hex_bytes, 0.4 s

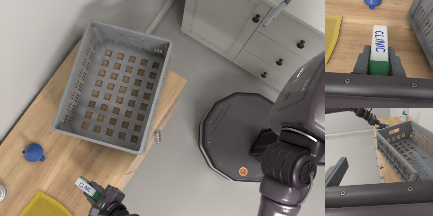R 230 689 394, -62 32 -71, -76 -3 65, 110. L -228 966 -93, -67 60 43, 54 0 84, 28. Camera 1876, 0 98 18, 100 -1 0

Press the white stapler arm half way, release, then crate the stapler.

80080080080080080000097B85070472E8108A9FEE
